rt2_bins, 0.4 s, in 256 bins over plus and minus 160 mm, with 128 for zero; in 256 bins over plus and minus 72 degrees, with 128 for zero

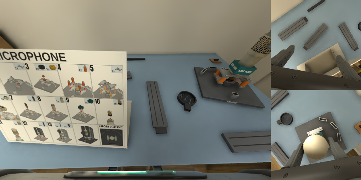R 451 -472 232, 15 32 -94, 90 -43 0, 63. L 464 197 361, 18 -18 -97, -71 -70 0, 110. Base. Head 0 50. Camera 117 0 363, 64 0 -77, 0 -100 0

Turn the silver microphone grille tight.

0 128 128 127 117 133 170 109 128 128 128 128 128 128 0 128 128 128 128 128
